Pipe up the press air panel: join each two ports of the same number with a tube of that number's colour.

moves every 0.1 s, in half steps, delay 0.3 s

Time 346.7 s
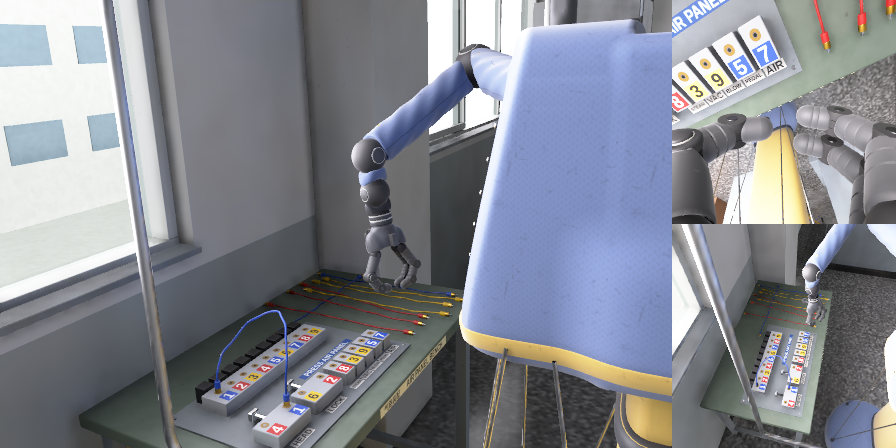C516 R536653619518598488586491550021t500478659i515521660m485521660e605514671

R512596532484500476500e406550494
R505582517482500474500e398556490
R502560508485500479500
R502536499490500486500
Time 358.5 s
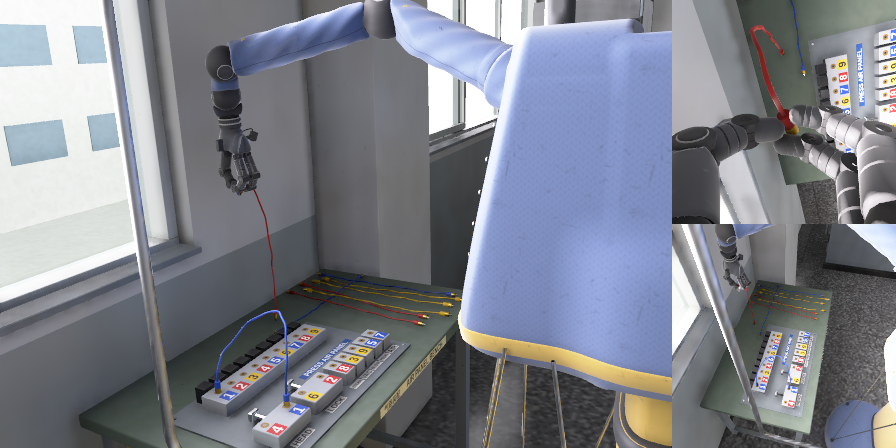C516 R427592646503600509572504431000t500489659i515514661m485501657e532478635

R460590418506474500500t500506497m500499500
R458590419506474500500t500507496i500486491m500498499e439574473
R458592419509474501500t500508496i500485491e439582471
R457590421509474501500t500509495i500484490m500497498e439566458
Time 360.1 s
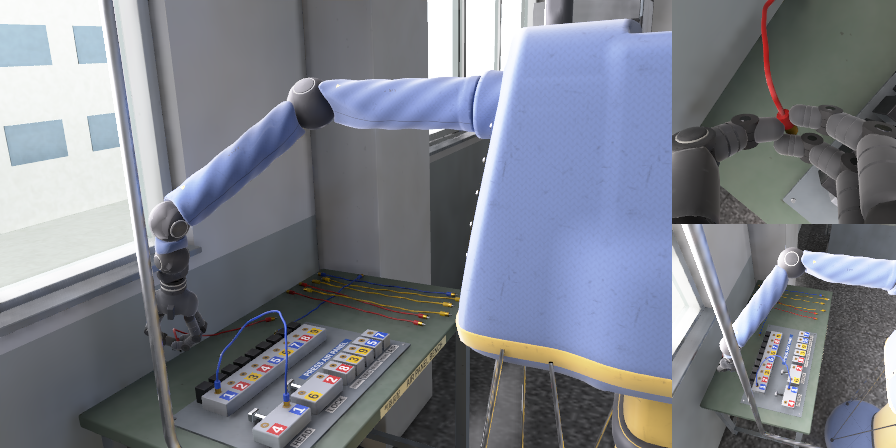C516 R394671577481595524598515516000t500489659i515514661m485501657e491530603

R528520454495462504500e527532540
R519512467496472501500e526538538
R512504486498484501500e515520521
Rt500505498i500486492m500500499e504504505
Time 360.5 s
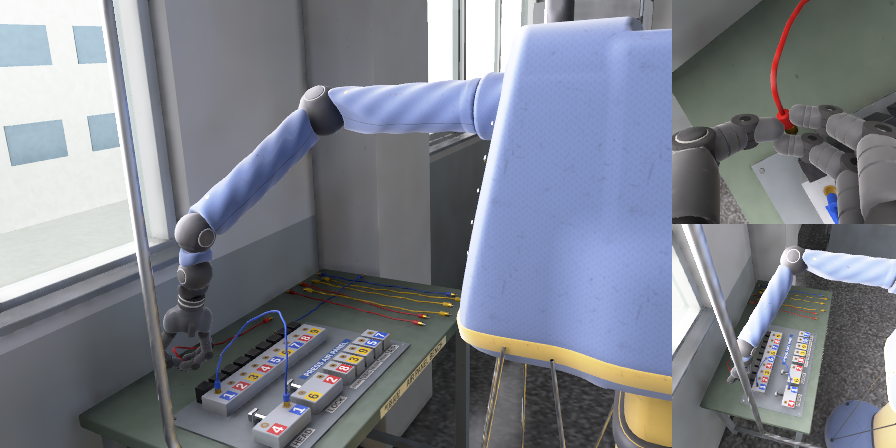C516 R401677565471595513586519548000t500489659i515514661m485501657e496534612

R501498497498500501500t500503499i500490494m500502501
hold
R503500497
R513510494t500505497i500488493m500501500
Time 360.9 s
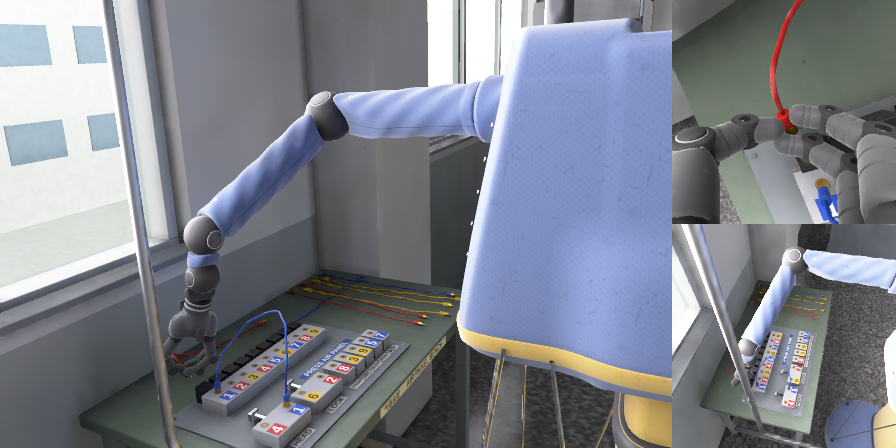C516 R402678563470595510582520553000t500488659i515514661m485502657e498535614

R522522491t500506497m500499500
R520518490i500487492
R514508491t500506497
R508500493
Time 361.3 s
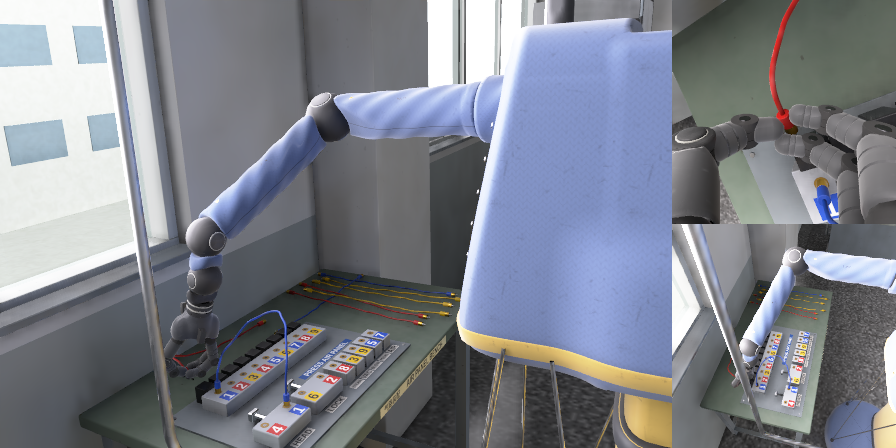C516 R404681563470595510582520553000t500488659i515514661m485502657e499537615

R508498493
R508498493t500507495i500491496m500501500
R508498493t500506496i500492497
R510496493t500507495i500491496
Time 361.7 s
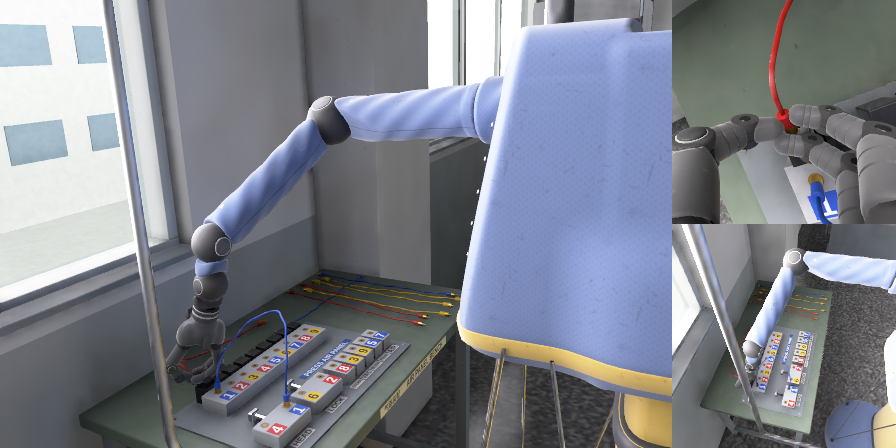C516 R407682561470595510582521553000t500488660i515514661m485501657e499538615

R510494493t500509494i500489495m500499499
R508492493t500510493m500498499
R510492493t500511493i500487494m500497499
R510492493t500512492i500486493m500497499
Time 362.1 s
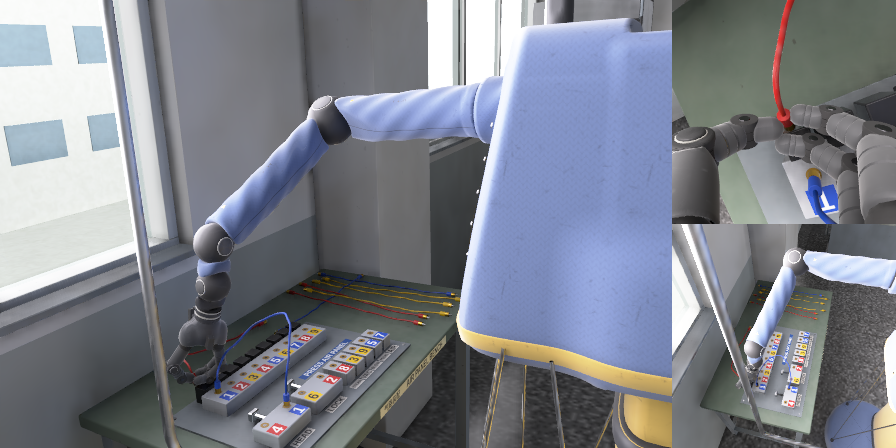C516 R408682561470595510582521553000t500488660i515514662m485502657e499538616

R510494493
hold
R507496496m500497498
hold
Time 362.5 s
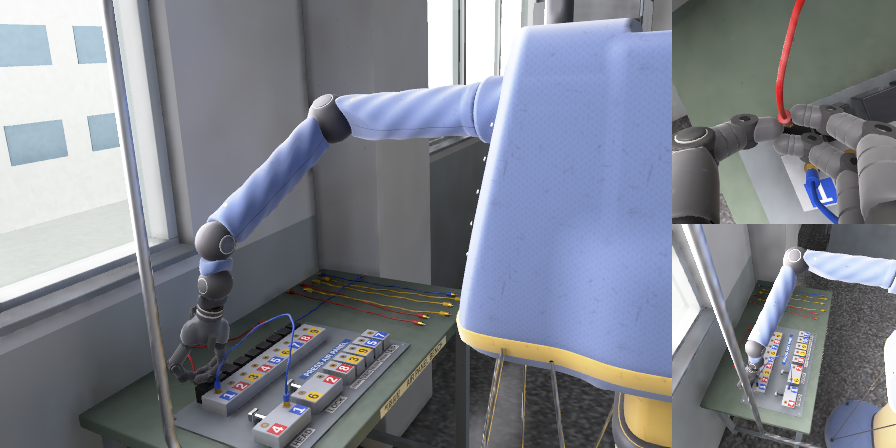C516 R409681560469595510582521553000t500488660i515515662m485501657e500537616

hold
hold
hold
R503496497
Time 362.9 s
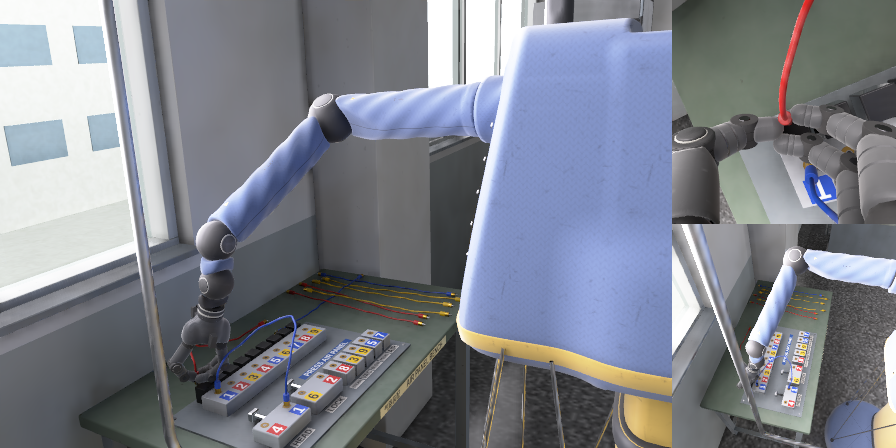C516 R410681560470595510582521553000t500488660i515515663m485501657e500537617

R503492497
R503484497
R503480497
R503486495
Rt500511493i500487493m500498499
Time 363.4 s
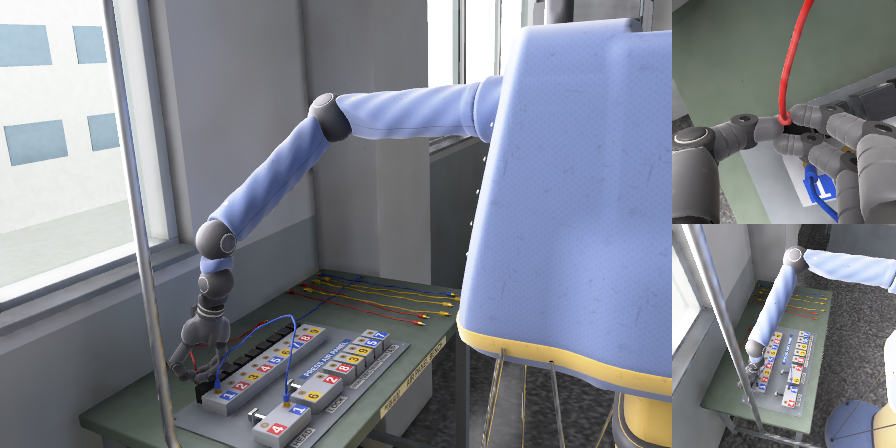C516 R410679560470595510582521553000t500488660i515515663m485501657e500536617

Rt500507496i500489495m500501501
Rt500506496i500490495m500502501
hold
R502496499
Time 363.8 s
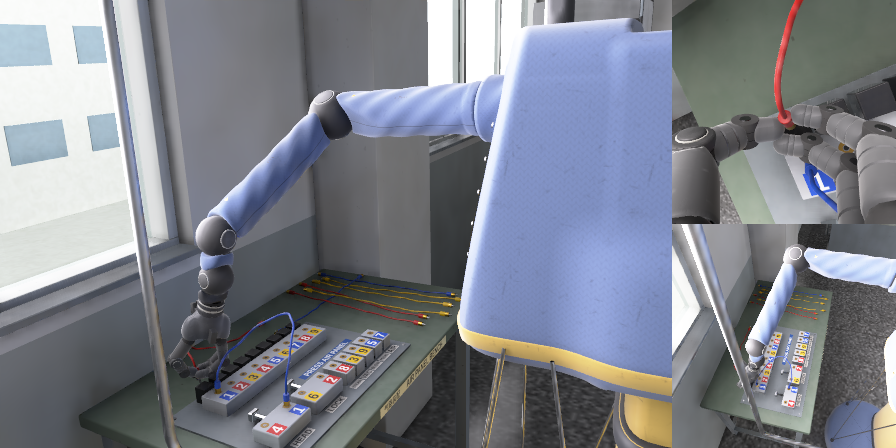C516 R410678559470595510582521553000t500489659i515515662m485501657e500535617

hold
R503496501
hold
hold
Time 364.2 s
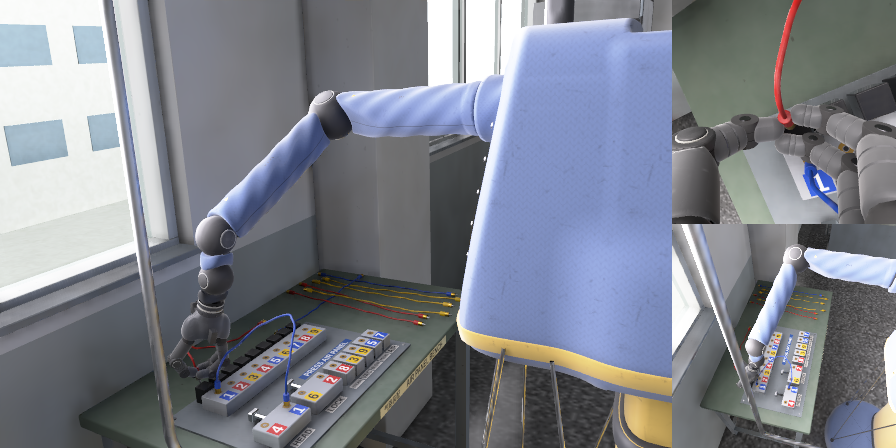C516 R410678560470595510582521553000t500488660i515515662m485502658e500535617

hold
hold
hold
R509496501505508503500t500509494i500488494m500498499
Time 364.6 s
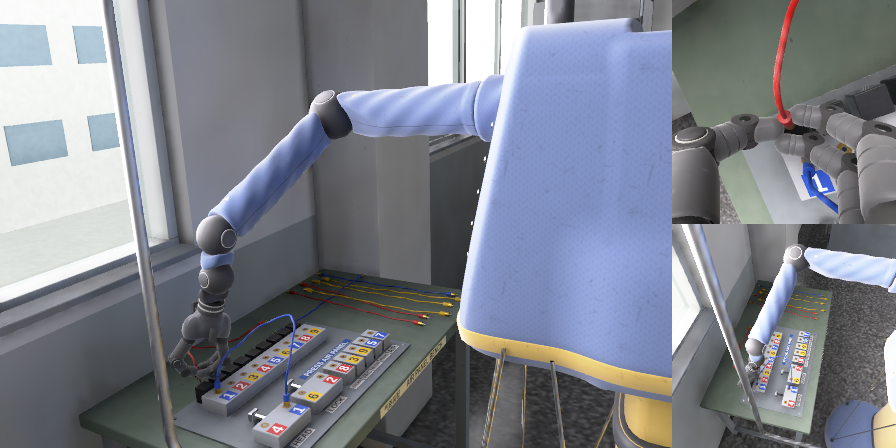C516 R410678560470595510582521553000t500488660i515515662m485502658e500535617

R519494507510518505500t500512493i500486493m500496498
R527492513514524506500t500512492e486498483
R532492515519528507500t500513492i500484492m500496498
R533492517521528506500t500515490i500482491m500494497
R532492515520528504500t500517488i500481489m500492495
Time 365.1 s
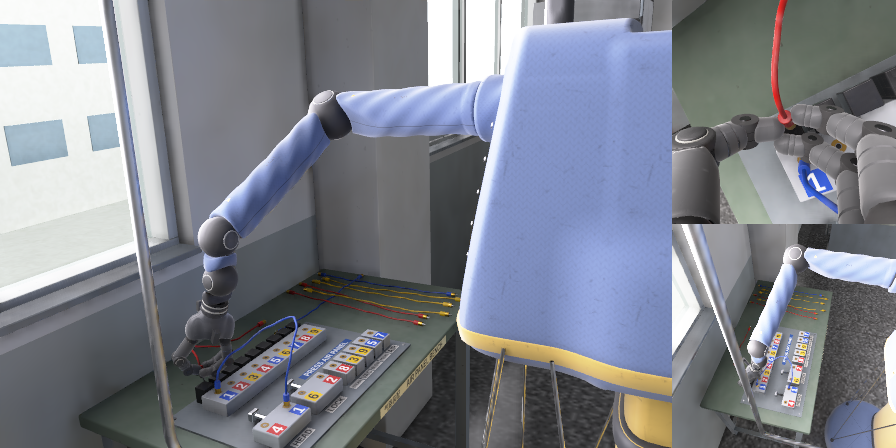C516 R414677562468593519587520544000t500489659i515515662m485501657e499535616

R525492513518524503500t500519486i500478488m500491494
R519494509513516502500t500521484i500477486m500489493
R512496505508510500500t500523482i500475485m500488491
R504496499t500520485i500477487m500490493
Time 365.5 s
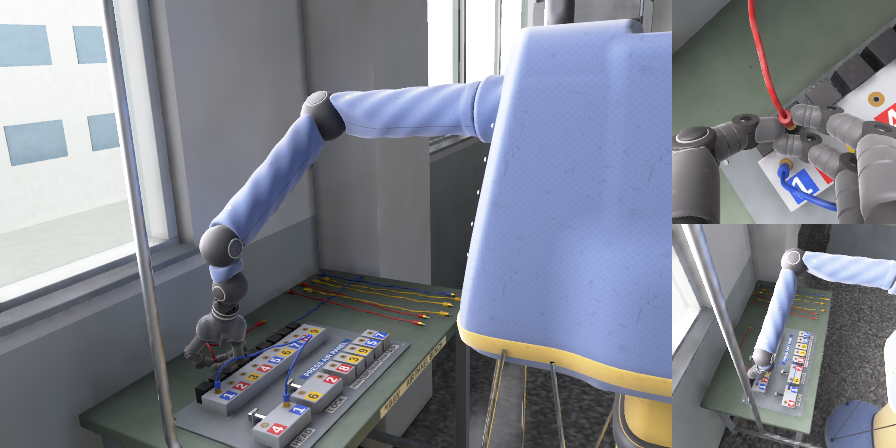C516 R420676567470588537594520529000t500489659i515515663m485500657e494535609

R501496496502500499500t500517488i500479489m500493495
Rt500514491i500482491m500495497
Rt500511492i500484492m500497498
hold
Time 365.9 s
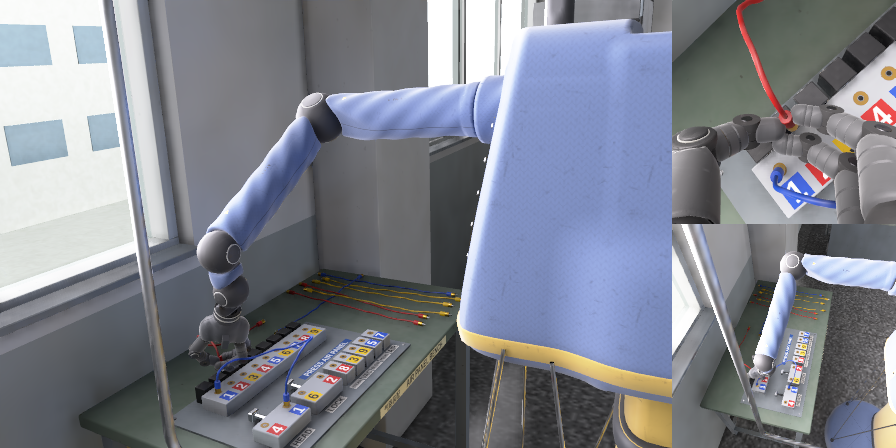C516 R422676568472587541595519526000t500490659i515515662m485500657e493536607

hold
R485498507498496501500t500510493i500486493m500498498
R471500513494490500500t500509494i500487494m500499499
R465502517487480498500
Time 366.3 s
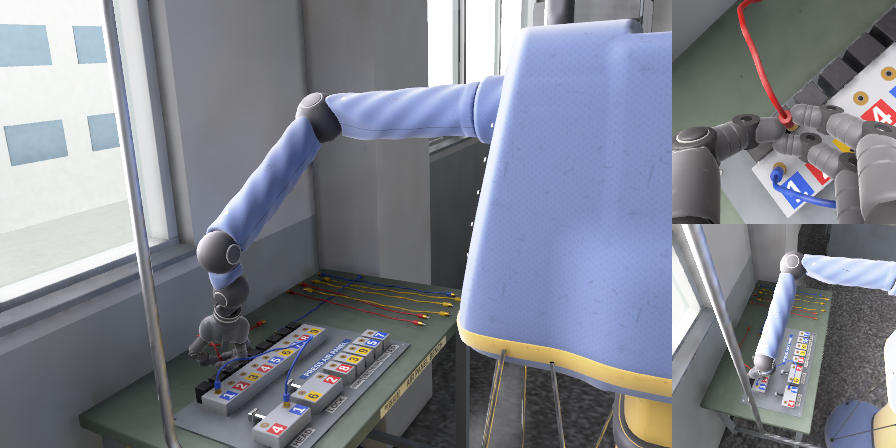C516 R422676568472587541595518526000t500490659i515515662m485500658e493536607

R467504514482472495500t500508495m500499499
R467502514479468494500t500509494
R467500514479468494500t500510493i500486493m500498498e536496549
R472500511482474495500t500511493i500485493m500497498
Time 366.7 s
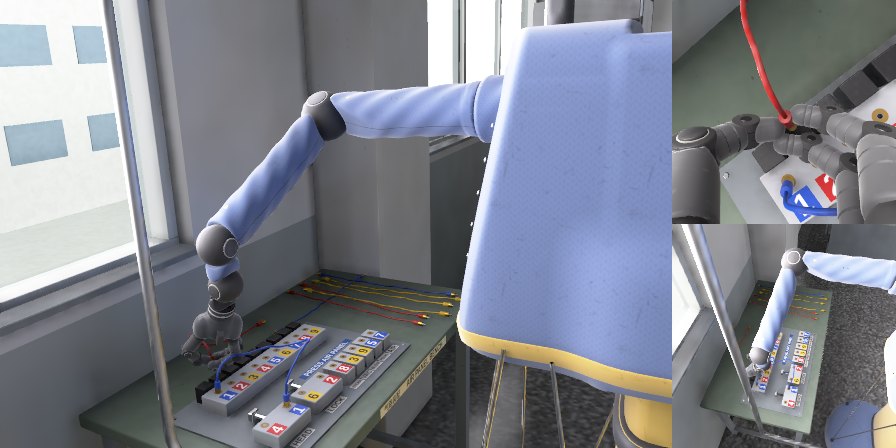C516 R415677571469590530591519537000t500489659i515515663m485501658e498535614

R479498507486480496500t500512492i500485492m500496498
R490498503491488499500t500513492i500484492
Rt500511493i500485493m500497498
Rt500508495i500488494m500500499
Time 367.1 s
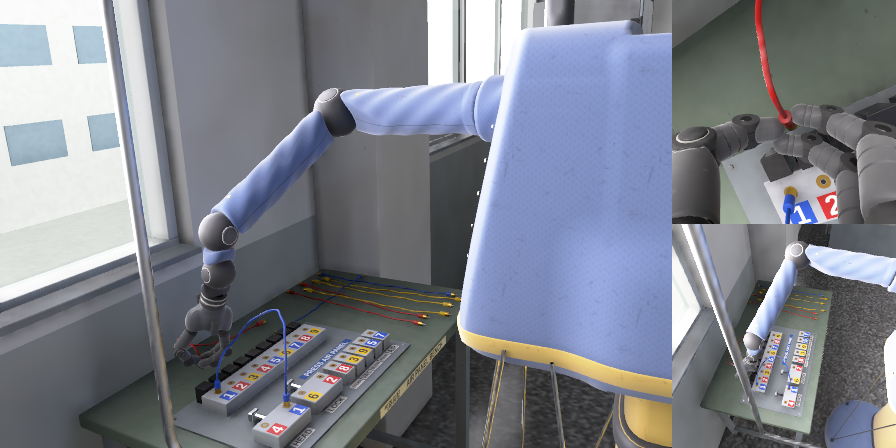C516 R408678573470595512583520552000t500489659i515515663m485501657e504534622

Rt500506496i500489495m500501500
hold
hold
R499498498
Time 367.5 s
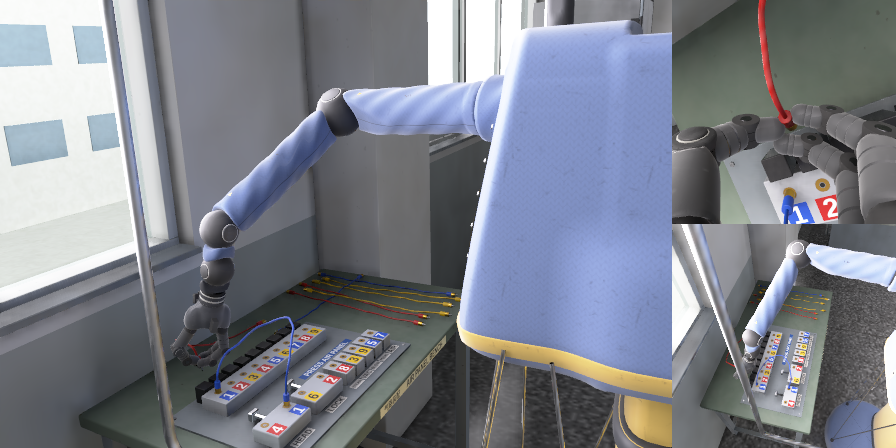C516 R408678574469595510582521553000t500489660i515515663m485501658e505534623

R499498496
R501498496
hold
hold
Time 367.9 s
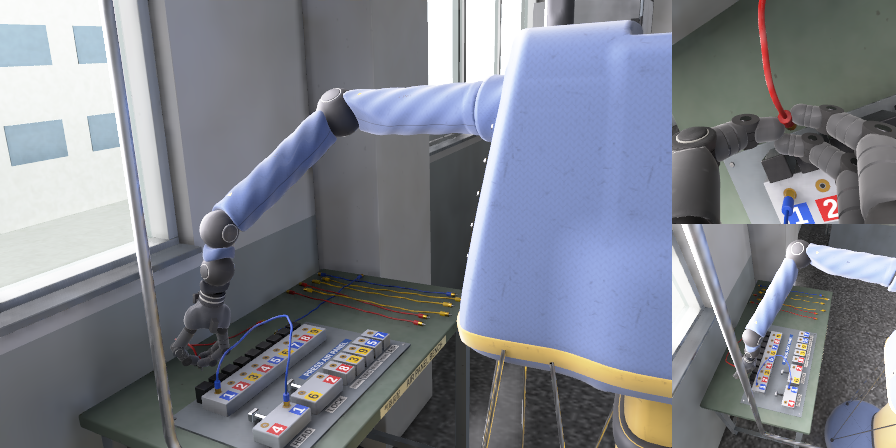C516 R408678574469595510582521553000t500489660i515515663m485502658e505534623

hold
hold
R519506492
R535512485501500497500
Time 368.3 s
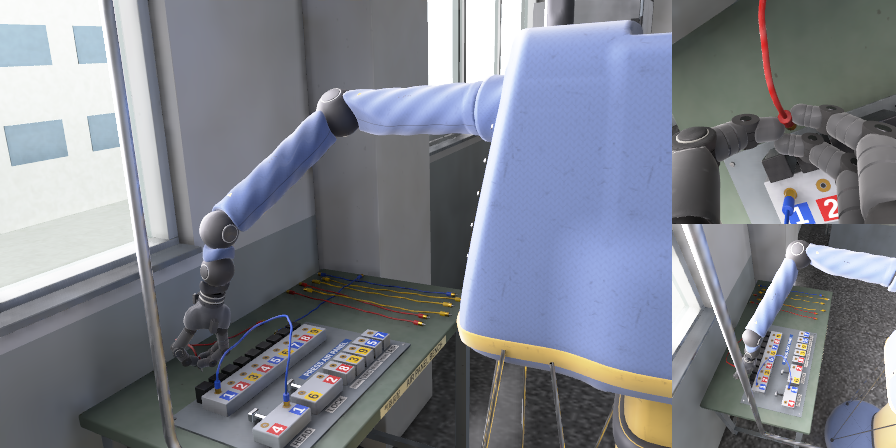C516 R408678573469595510582521553000t500489660i515515663m485502658e505534623

R531510486
R516504491
R508502493
R506500494
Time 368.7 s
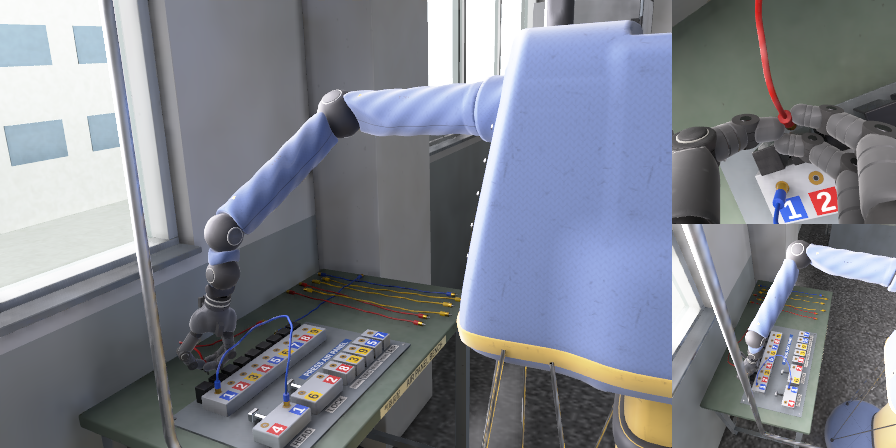C516 R413680572470595510582520553000t500489660i515515663m485502658e505535624

R506498494
R506496494
R508496493
R506498494
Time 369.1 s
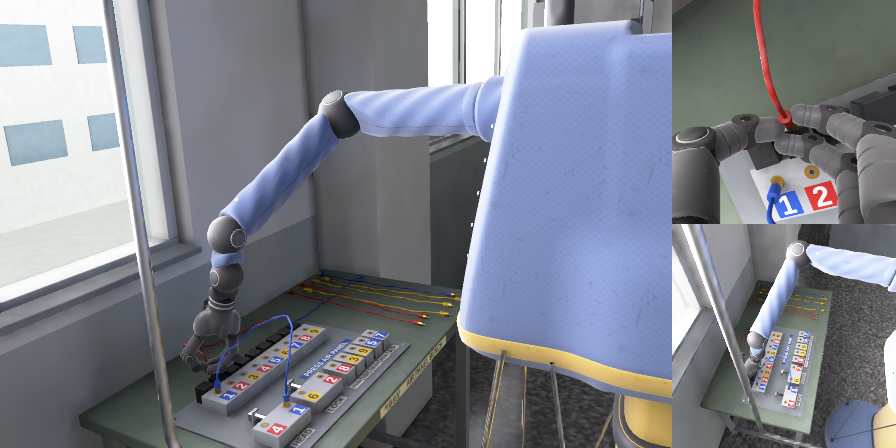C516 R414681571470595510582520553000t500489660i515515663m485502658e506536624

R505498494t500508495m500499500
R505498494t500510494i500488494m500498499
Rt500511493i500487493
Rt500512492i500486492m500497498
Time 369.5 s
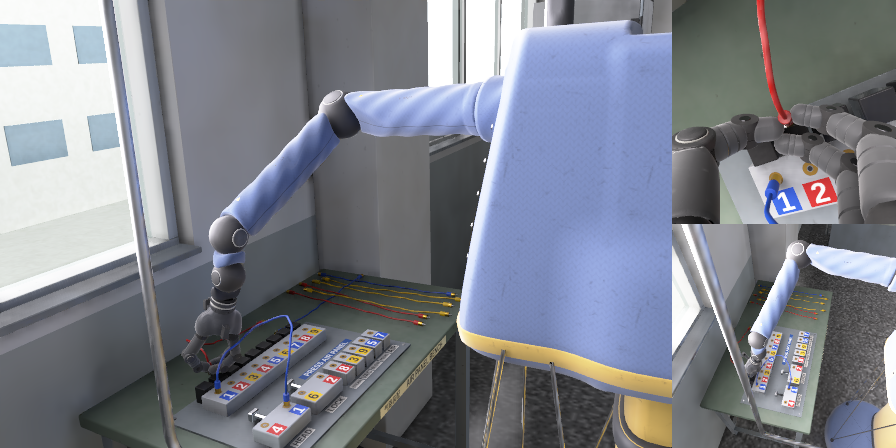C516 R415681570470595510582520553000t500488660i515515663m485501658e506536624

Rt500513492i500485492m500496498
Rt500513491i500484492
hold
hold
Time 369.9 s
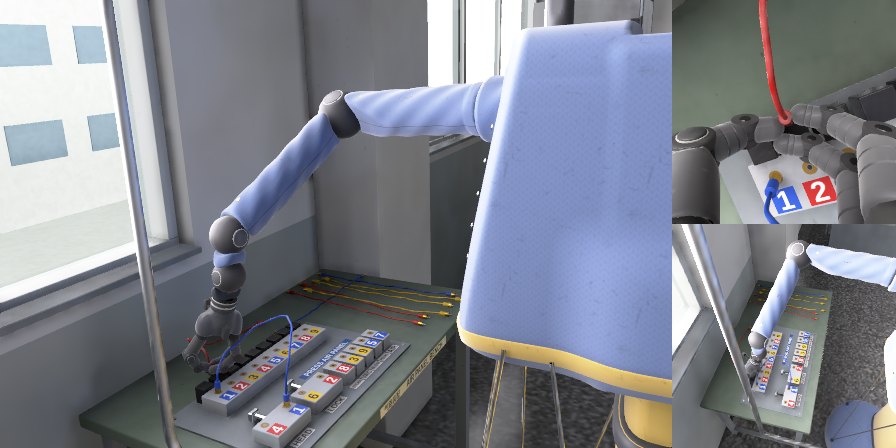C516 R415681570470595510582520553000t500488660i515515663m485501657e506536624

hold
R503494497
R503492497
R503484495
R503480495
R501484496
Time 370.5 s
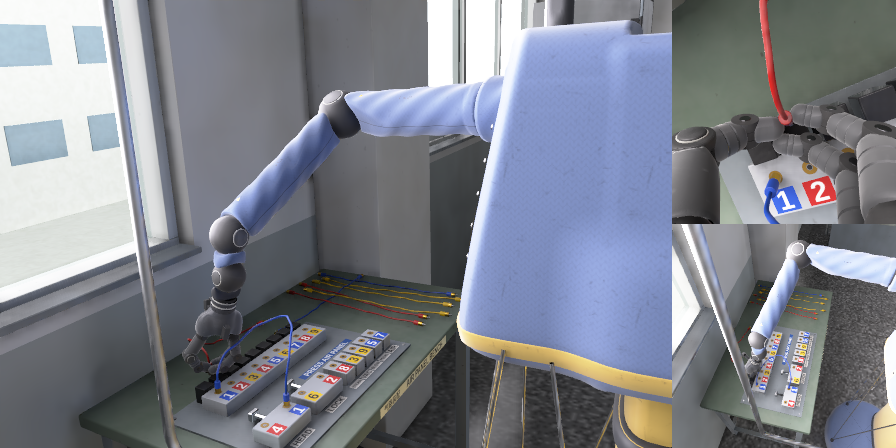C516 R416681570470595510582520553000t500488660i515515663m485500658e506535624

hold
Rt500510494i500487493m500499499
R501498497t500507496i500489495m500501501
hold
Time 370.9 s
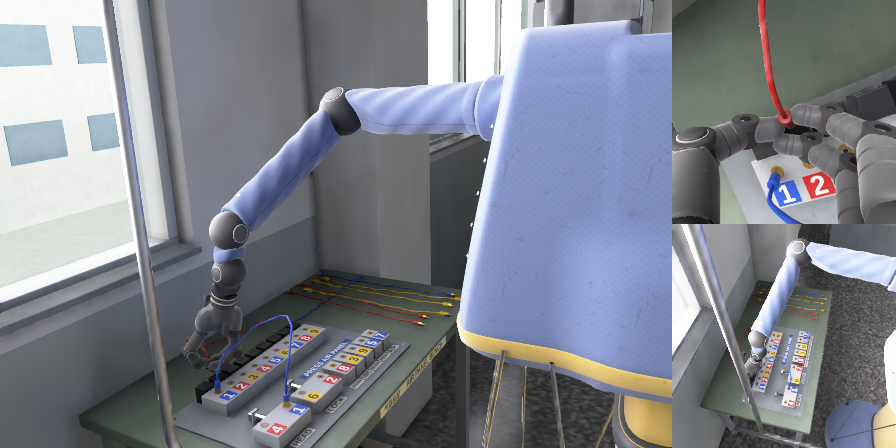C516 R416678570470595510582520553000t500489660i515515663m485500658e506534625

Rm500501500
Rt500508495
R505496496503506503500t500511493i500486493m500497498
R508494493508514506500t500513491i500485492m500495497e483500484
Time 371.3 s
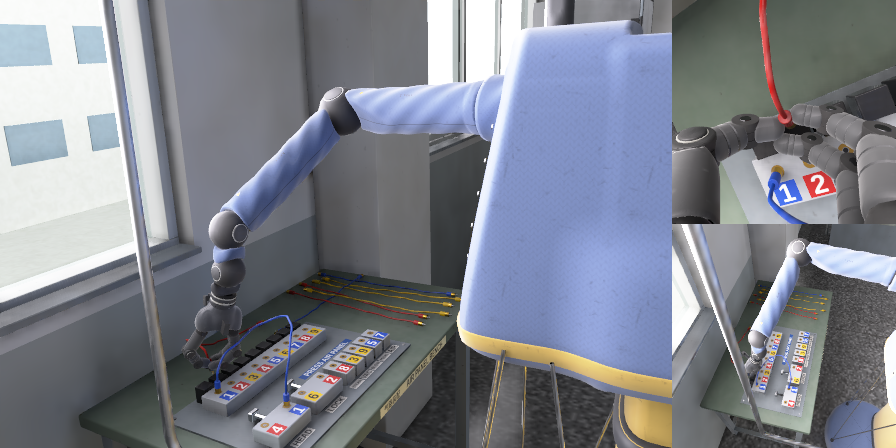C516 R416678570470595510582520553000t500489660i515515663m485501658e506534625

R514494490514522506500
R515492487519528507500t500514490i500483491m500495497
R517492486521530506500t500517488i500481489m500493495
R517490488520528504500t500519486i500479487m500491494
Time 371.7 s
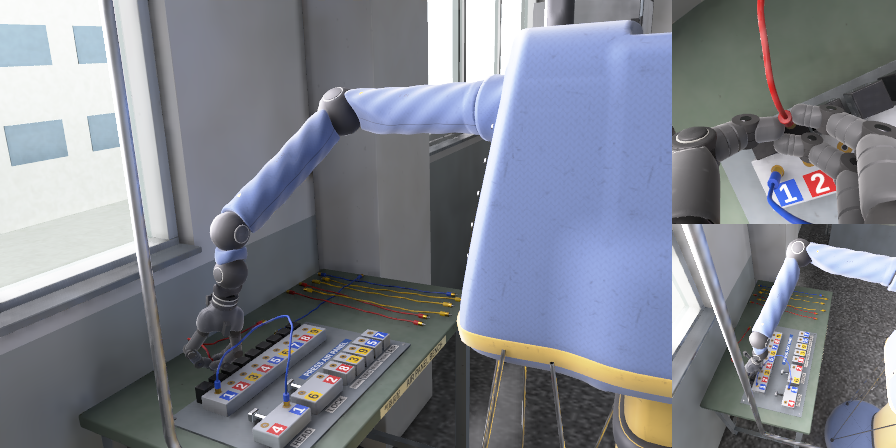C516 R417677570469594516585520548000t500489660i515515663m485501657e503533621

R514492490518524503500t500521484i500477486m500490493
R510494491516518503500t500522483i500475485m500488492
R506494494511512501500t500522483i500475485
Rm500488491
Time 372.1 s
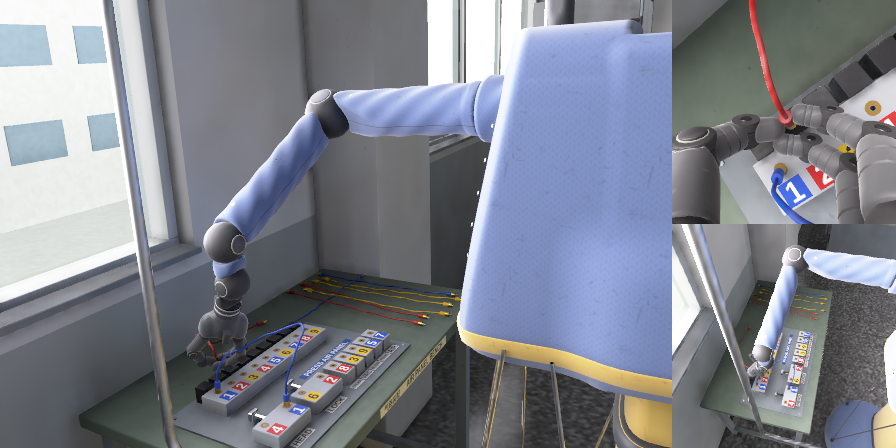C516 R420676568470589535593519532000t500490659i515515663m485500657e495535610

Rt500520485i500476487m500490493
Rt500517487i500479488m500492494
R501498497t500514490i500481490m500495496
Rt500511493i500484492m500497498
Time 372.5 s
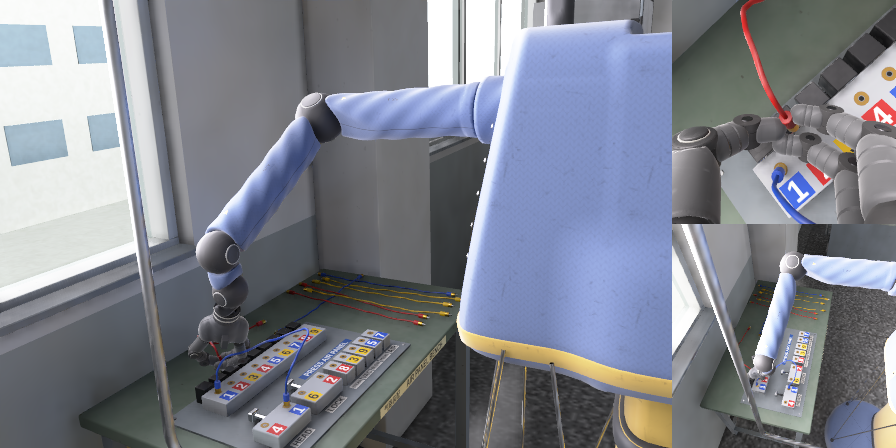C516 R421675568472587542595518526000t500491659i515515662m485499657e493536606

hold
hold
hold
hold
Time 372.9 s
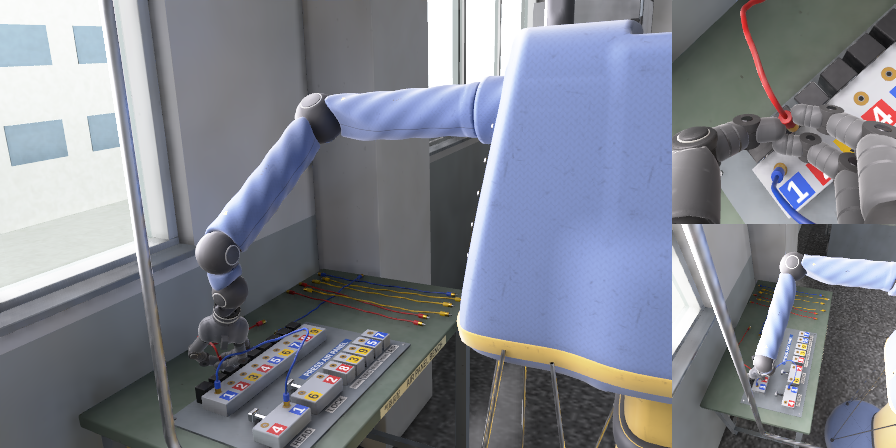C516 R421675567472586542595518526000t500490659i515515663m485500658e492536606

hold
hold
hold
hold
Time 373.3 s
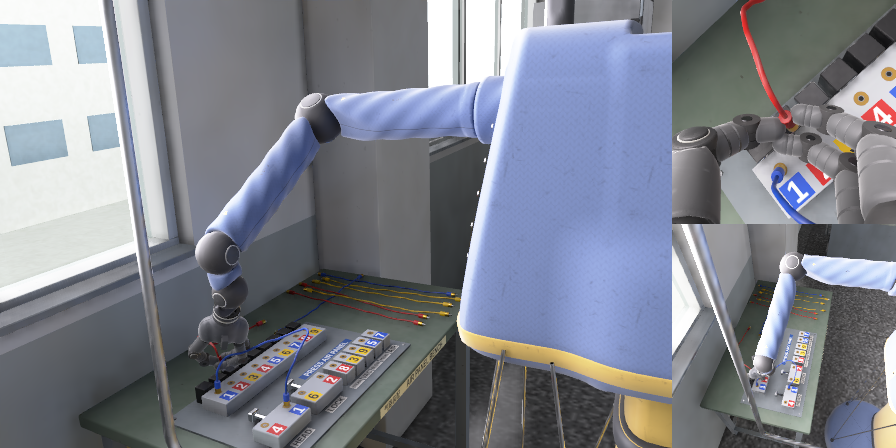C516 R421676568472586542595518526000t500490659i515515663m485500658e492536606

hold
R503498495501500502500
R516504485500500506500
R528510477501500510500
R527514479502500508500
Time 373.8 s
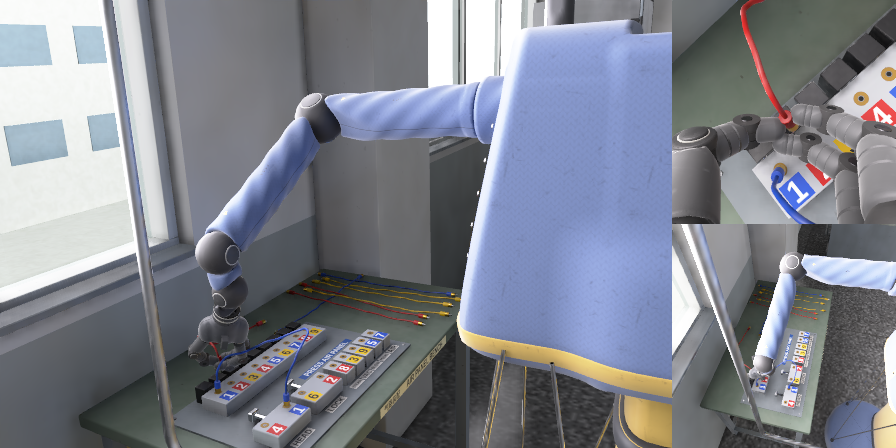C516 R421675567472586542595518526000t500490659i515515663m485500658e492536606

R517516486502500506500
R508512491
R503506497
R501504497
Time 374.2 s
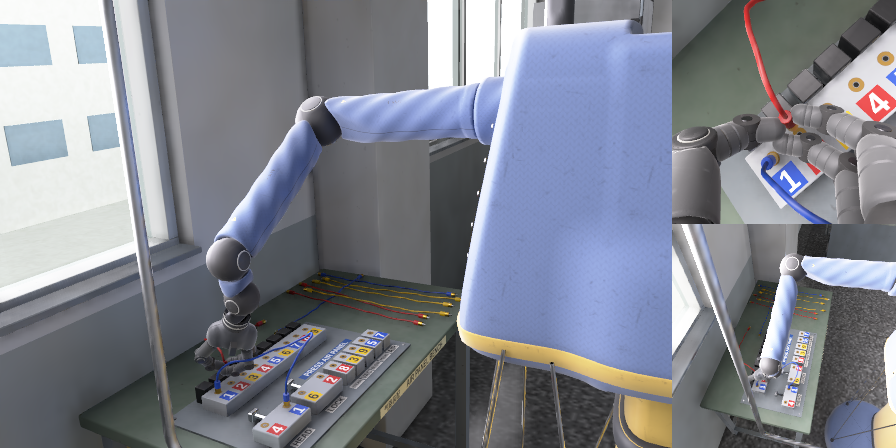C516 R426678564467584542594524526000t500490659i515515663m485500658e492539606

R501504497
R501502497
R501504497
R501504496
